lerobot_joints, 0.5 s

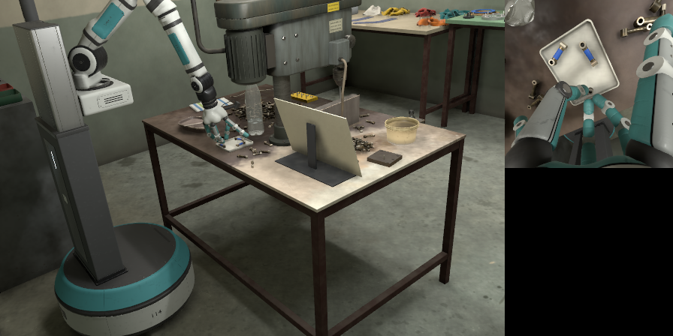R joints 43 39 121 36 11 97, 428 -303 44, 21 -5 -98, -97 -11 -21, 12, tips 0 -14 147, 111 -36 131, 8 11 146, -9 11 147, -113 -37 129. Torso joints 659. Base. Camera -489 -1823 728, 51 75 -42, 80 -60 -9
{"j1.pos": 42.8, "j2.pos": 39.0, "j3.pos": 121.0, "j4.pos": 35.6, "j5.pos": 10.8, "j6.pos": 96.6, "grip.pos": 8, "thumb_x.pos": 0.0, "thumb_y.pos": -14.5, "thumb_z.pos": 146.6, "index_x.pos": 111.1, "index_y.pos": -36.0, "index_z.pos": 130.9, "middle_x.pos": 8.5, "middle_y.pos": 11.5, "middle_z.pos": 146.5, "ring_x.pos": -8.5, "ring_y.pos": 11.1, "ring_z.pos": 146.7, "little_x.pos": -112.6, "little_y.pos": -36.8, "little_z.pos": 129.4, "t1.pos": 659.4, "forward.pos": 0.0, "left.pos": 0.0, "turn_left.pos": 0.0}

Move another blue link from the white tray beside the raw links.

{"j1.pos": 41.7, "j2.pos": 41.5, "j3.pos": 119.4, "j4.pos": 40.4, "j5.pos": 10.1, "j6.pos": 92.8, "grip.pos": 8, "thumb_x.pos": 0.0, "thumb_y.pos": -14.5, "thumb_z.pos": 146.6, "index_x.pos": 112.6, "index_y.pos": -36.6, "index_z.pos": 129.4, "middle_x.pos": 8.7, "middle_y.pos": 11.3, "middle_z.pos": 146.8, "ring_x.pos": -8.7, "ring_y.pos": 11.4, "ring_z.pos": 146.8, "little_x.pos": -112.9, "little_y.pos": -37.0, "little_z.pos": 129.0, "t1.pos": 659.4, "forward.pos": -0.1, "left.pos": -0.2, "turn_left.pos": 0.0}
